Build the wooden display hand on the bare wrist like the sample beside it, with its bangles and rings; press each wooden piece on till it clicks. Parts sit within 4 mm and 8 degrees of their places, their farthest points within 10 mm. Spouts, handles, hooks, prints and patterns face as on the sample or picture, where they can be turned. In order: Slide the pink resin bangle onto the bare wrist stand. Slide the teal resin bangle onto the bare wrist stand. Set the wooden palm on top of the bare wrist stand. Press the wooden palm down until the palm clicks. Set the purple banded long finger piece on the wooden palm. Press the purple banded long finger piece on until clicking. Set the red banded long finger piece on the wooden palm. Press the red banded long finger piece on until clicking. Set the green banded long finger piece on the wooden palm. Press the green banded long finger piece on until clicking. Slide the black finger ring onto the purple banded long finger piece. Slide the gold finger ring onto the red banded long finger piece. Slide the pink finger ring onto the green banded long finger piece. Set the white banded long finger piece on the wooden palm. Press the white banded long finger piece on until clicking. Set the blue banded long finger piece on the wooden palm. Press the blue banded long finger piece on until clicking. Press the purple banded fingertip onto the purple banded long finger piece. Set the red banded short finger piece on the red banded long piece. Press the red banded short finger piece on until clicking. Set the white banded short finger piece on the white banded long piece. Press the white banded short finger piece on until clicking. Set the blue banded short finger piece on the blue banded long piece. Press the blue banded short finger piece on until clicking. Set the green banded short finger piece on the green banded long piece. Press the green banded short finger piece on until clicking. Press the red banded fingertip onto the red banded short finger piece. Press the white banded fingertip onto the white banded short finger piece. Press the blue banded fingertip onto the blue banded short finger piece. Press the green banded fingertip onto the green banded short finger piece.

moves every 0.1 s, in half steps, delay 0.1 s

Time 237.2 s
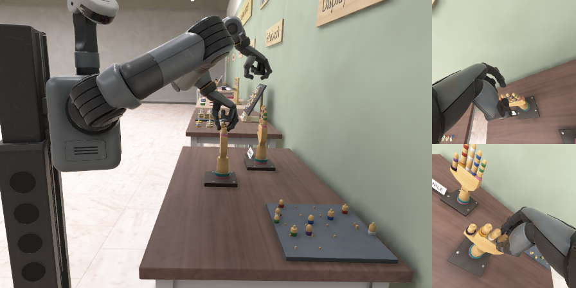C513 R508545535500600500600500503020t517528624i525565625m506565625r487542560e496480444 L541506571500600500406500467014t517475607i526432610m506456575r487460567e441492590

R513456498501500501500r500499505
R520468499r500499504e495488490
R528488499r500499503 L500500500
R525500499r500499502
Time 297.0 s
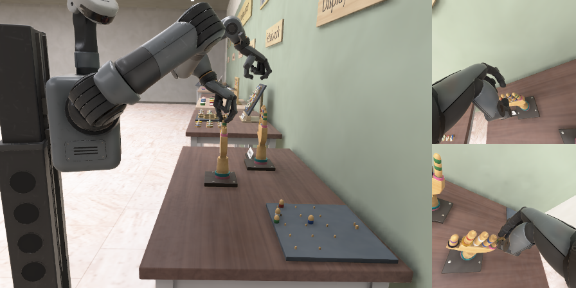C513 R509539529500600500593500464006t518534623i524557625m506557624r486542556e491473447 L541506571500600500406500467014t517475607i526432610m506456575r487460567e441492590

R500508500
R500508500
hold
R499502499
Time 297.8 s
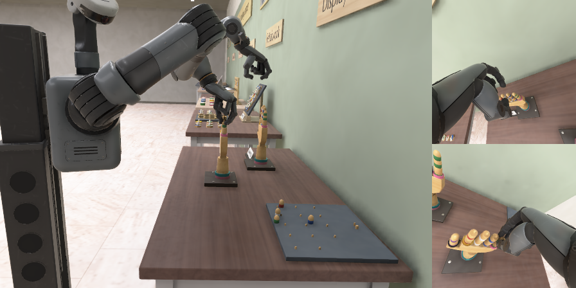C513 R509540529500600500593500464006t518534623i524557625m506557624r486542556e491474447 L541506571500600500406500467014t517475607i526432610m506456575r487460567e441492590

R500502500t500499500i500501500m500501500
Ri500501500m500501500
Rt500498500i500502500m500502500
Rt500498500i500502500m500502500
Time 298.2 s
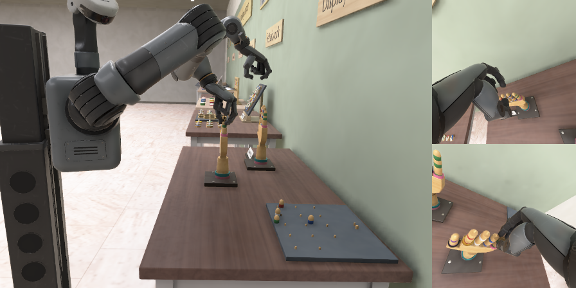C513 R509541529500600500593500464010t518532624i525559625m506559624r486542556e491474447 L541506571500600500406500467014t517475607i526432610m506456575r487460567e441492590

Rt500497500i500502500m500503500
Rt500498500i500502500
R500498500i500504500m500503500r500499503
R500488500t500498500i500505500m500504500r500499505e494492500
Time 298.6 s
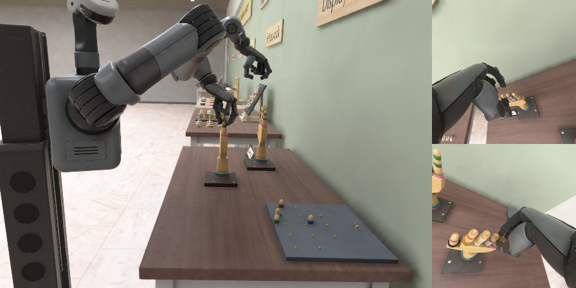C513 R509541529500600500593500464015t518530624i525562625m506562624r487542557e491474447 L541506571500600500406500467014t517475607i526432610m506456575r487460567e441492590

R501478499t499499500r500499505e491488498
R507472495t499499500r500499506e494490492
R512472492r500499505e498492490
R521484489r500499505
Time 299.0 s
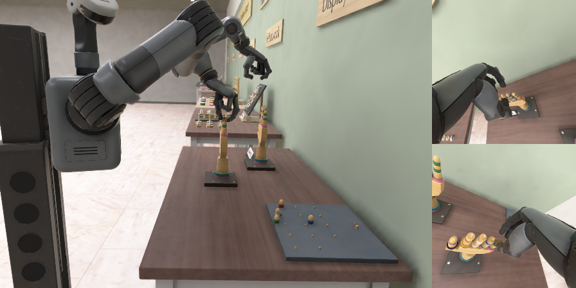C513 R510535528500600500593500464020t517529624i525566625m506565624r487541564e490472446 L541505571500600500406500467014t517475607i526432610m506456575r487460567e441492590

R523498486499500501500
R514506491
R501508499
R496514502
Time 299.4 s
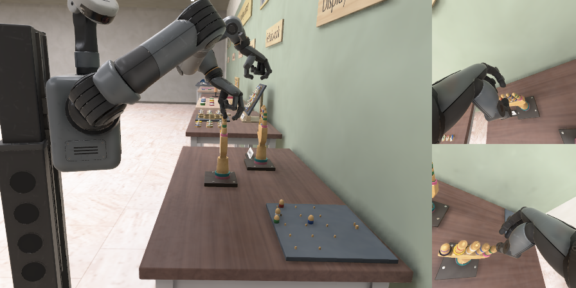C513 R513536526499600500593500464020t517529624i525566625m506565624r487540567e491472444 L541506571500600500406500467014t517475607i526432610m506456575r487460567e441492590

R499518501
R500522500
R501528499
R501528499t501498501
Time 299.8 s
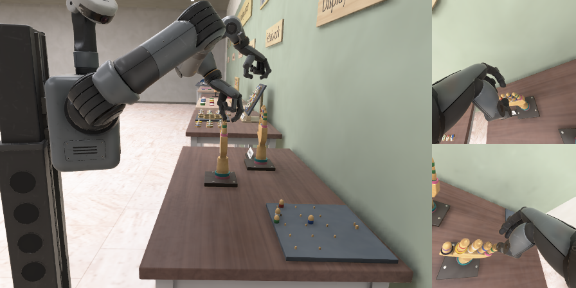C513 R513537526500600501593500464018t516530623i525566625m506565624r487540567e492473445 L540505570500600500406500467014t517475607i526432610m506456575r487460567e441492590

Rt501497501
hold
Rt501496502
R504524498t501495502
R504508498
R504494498t501496501i500498499
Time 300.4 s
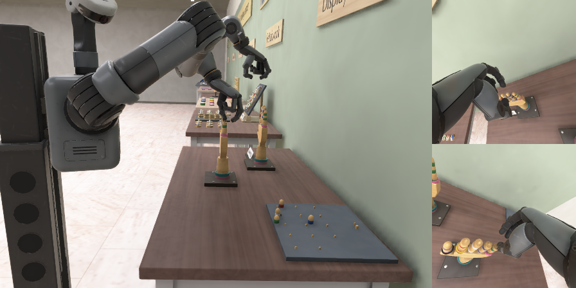C513 R513537526499600501593501464019t516530623i525566625m506565624r487540567e492473444 L540505570500600500406500467014t517475607i526432610m506456575r487460567e441492590

R507484493499502499500t500498501i500499500
R511480483500504497500
R521498465499508499500t500502500
R536524449500510500500e508504464
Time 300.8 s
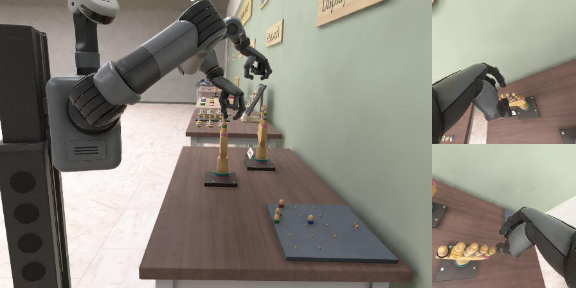C513 R515534524500600500593500462021t517527624i525565625m506565624r487540567e492472441 L541506571500600500406500467014t517475607i526432610m506456575r487460567e441492590

R548546436500514500500e514510456
R551556430500518500500e516518455
R548560430500520500500e518522460
R547562431500520500500e517524464
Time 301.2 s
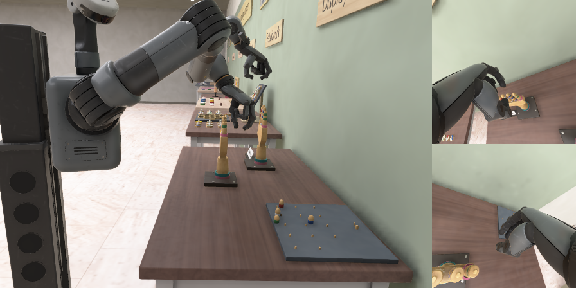C513 R525545510499600500587500451020t517529624i525565625m506565624r487540567e495476431 L541506571500600500406500467014t517475607i526432610m506456575r487460567e441492590

R547564431500520500500
R547566431500522500500
R548566433499522499500
R547568434499520499500
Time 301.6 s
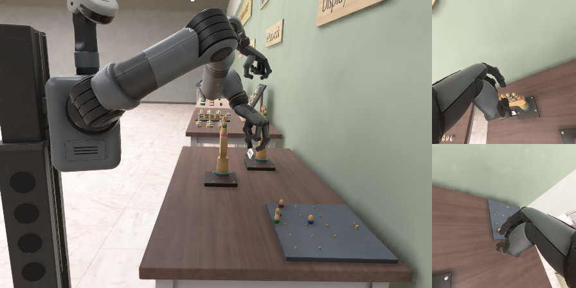C513 R536559495499600500578501438020t517529624i525565625m506565624r487540567e499482424 L541506571500600500406500467014t517475607i526432610m506456575r487460567e441492590

R545568436500520500500e512528478
R544568437500520500500
R540568442499518499500
R536568449499514499500
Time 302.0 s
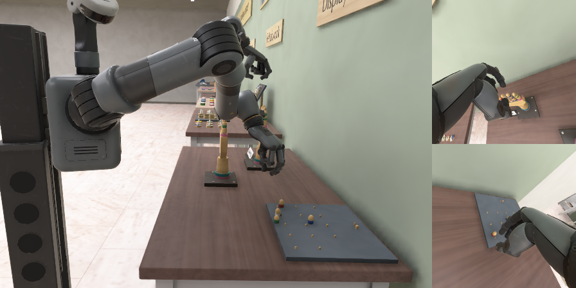C513 R546574481499600500568500427020t517529624i525565625m506565624r487540567e502490420 L541506571500600500406500467014t517475607i526432610m506456575r487460567e441492590

R528558463500510500500
R517544478501508499500
R505522491
R500506497
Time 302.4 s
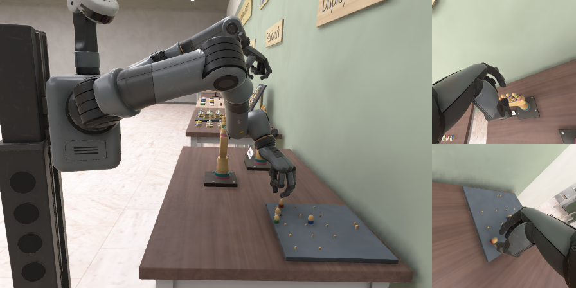C513 R551586474499600500563500422020t517529624i525565625m506565624r487540567e503495419 L541506571500600500406500467014t517475607i526432610m506456575r487460567e441492590

R500498500500500500500
hold
R499502501
R502508504
